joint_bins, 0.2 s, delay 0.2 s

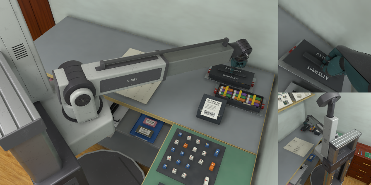R joints 12 82 324 18 -61 -41, 888 -125 65, -17 -5 -98, 91 38 -18, 0, tips 16 46 121, 16 67 123, 7 33 71, -8 29 64, -17 31 57. Torso joints 692. Base. Camera -142 -660 1030, 40 55 -73, 80 -60 -2

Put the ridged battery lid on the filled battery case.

128 128 128 128 128 128 0 128 128 128 128 128 128 128 128 128 128 128 128 128 128 128 128 128 128 128
